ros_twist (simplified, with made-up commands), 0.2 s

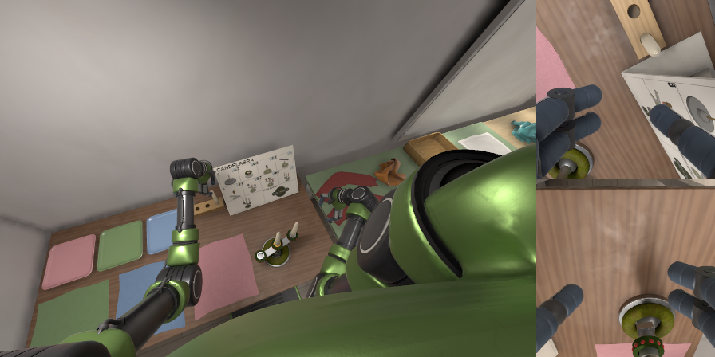R 332 -391 199, -1 21 -98, -100 -8 0, 63, tips 0 -41 145, 12 39 147, -12 40 147. L 587 70 277, -4 2 -100, 84 -55 -4, 36, tips 0 27 145, 12 -26 147, -12 -26 146. Base. Head -20 58. Camera 98 -25 1039, 50 -18 -85, -34 -94 0

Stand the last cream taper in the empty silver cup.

right_twist: {linear: {x: 0.000, y: 0.000, z: 0.000}, angular: {x: 0.00, y: 0.00, z: 0.00}}
right_gripper: {position: 0.064}
right_thumb: {thumb_x: 0.000, thumb_y: 0.000, thumb_z: 0.000}
right_index: {index_x: 0.000, index_y: 0.000, index_z: 0.000}
right_middle: {middle_x: 0.000, middle_y: 0.000, middle_z: 0.000}
left_twist: {linear: {x: 0.095, y: 0.035, z: -0.115}, angular: {x: 0.02, y: 0.00, z: 0.41}}
left_gripper: {position: 0.036}
left_thumb: {thumb_x: 0.000, thumb_y: 0.000, thumb_z: 0.000}
left_index: {index_x: 0.000, index_y: 0.000, index_z: 0.000}
left_middle: {middle_x: 0.000, middle_y: 0.000, middle_z: 0.000}
cmd_vel: {linear: {x: 0.000, y: 0.000}, angular: {z: 0.00}}
head: {pan: 0.00, tilt: 0.00}
